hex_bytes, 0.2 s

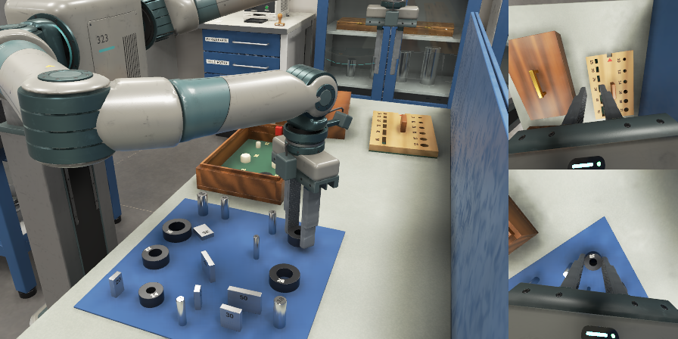R 80 462 661, 0 100 0, 48 0 -88, 39. L 363 319 1244, 0 100 0, 97 0 -26, 32. Base. Camera 484, 0 45 89, 100 0 0

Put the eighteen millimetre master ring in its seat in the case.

83779566B800800800C71800800800800800800C0A800800800
